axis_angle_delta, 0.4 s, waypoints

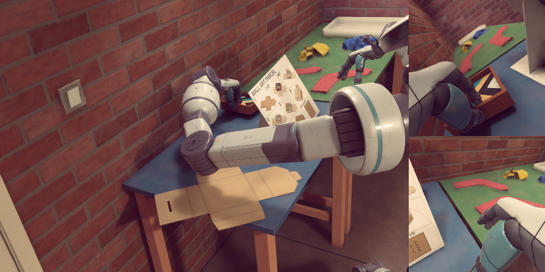R 757 -90 139, -5 43 -90, 100 1 -6, 119, tips 21 -14 152, 30 130 154, 6 130 155. L 889 379 64, 17 -17 -97, -68 69 -24, 3, tips 22 -48 153, 31 -70 155, 6 -72 154. Base. Camera -798 670 847, 88 -7 -47, -15 -98 -13

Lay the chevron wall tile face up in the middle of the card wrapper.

right position: -0.5 0.0 0.5; rotation: -0.27 -0.95 -0.13 0.5; thumb: 0.0 0.0 0.0; index: 0.0 0.0 0.0; middle: 0.0 0.0 0.0
left position: -0.5 0.1 0.6; rotation: -0.61 -0.79 0.00 1.1; gripper: 0.0; thumb: 0.5 -3.0 -1.3; index: -0.2 2.4 -1.1; middle: 0.1 1.2 -0.6
base: -9.6 -2.0 9.3
